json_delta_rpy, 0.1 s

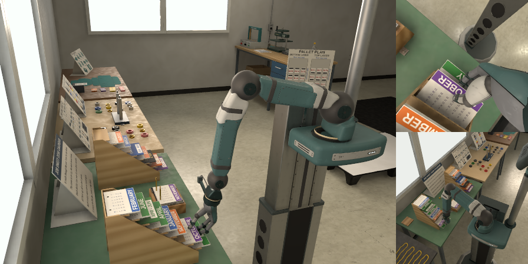R -45 -481 913, -6 -75 -66, 2 66 -75, 14, tips 15 32 125, 21 62 126, 4 61 125. Base. Camera 937 -820 1750, -87 31 -38, 32 95 2

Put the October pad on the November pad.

{"arm": {"grip": 0.07, "thumb": {"thumb_x": -0.2, "thumb_y": 6.0, "thumb_z": -0.1}, "index": {"index_x": 0.0, "index_y": -6.0, "index_z": 0.0}, "middle": {"middle_x": 0.0, "middle_y": -4.7, "middle_z": 0.0}}}
